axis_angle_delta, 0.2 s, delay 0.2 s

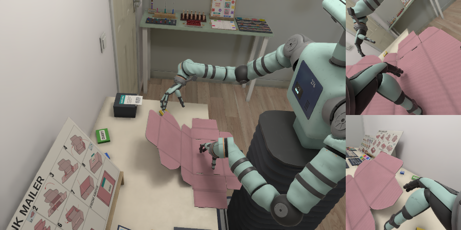R 534 -209 131, -19 54 -82, 92 38 4, 81, tips 13 -10 103, 18 89 104, 4 90 106. L 367 11 28, 5 0 -100, -42 91 -2, 81, tips 13 10 103, 18 -89 104, 3 -89 105. Base. Camera 540 779 907, 0 -77 -64, -100 -4 6

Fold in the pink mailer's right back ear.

right position: -1.7 -3.6 -1.9; rotation: -0.72 -0.56 0.41 26.4; thumb: 0.0 0.0 0.0; index: 0.0 0.0 0.0; middle: 0.0 0.0 0.0
left position: 1.3 0.5 -0.8; rotation: 0.00 -0.05 -1.00 21.0; thumb: 0.0 -0.1 0.0; index: 0.0 0.0 0.0; middle: 0.0 -0.1 0.0
base: 0.0 0.0 0.0
